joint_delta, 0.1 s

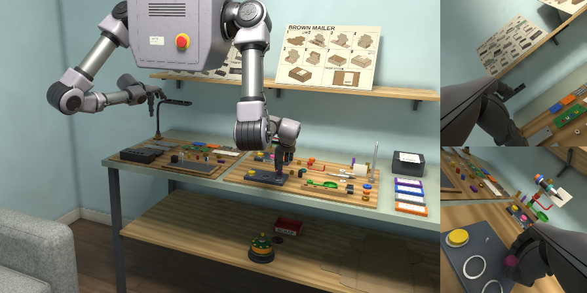R joints -29 10 116 20 -52 -20, 307 -273 830, 0 0 -100, 94 34 0, 21, tips 15 29 124, 22 64 125, 5 66 125, -11 40 59, -27 38 54. L joints -44 21 136 -17 -27 34, 339 310 1030, 50 0 -86, -86 0 -50, 96, tips 15 12 123, 26 -105 124, 5 -106 125, -16 -106 122, -40 -102 103. Torso joints 651. Base. Camera -1104 -601 1377, 88 37 -30, 39 -92 2

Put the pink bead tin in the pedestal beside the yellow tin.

R489501533493480512485t501511497i499494498m500495498r500501498l500500499 L500501500499500501500t500500500m500500500l500500500 B500500500
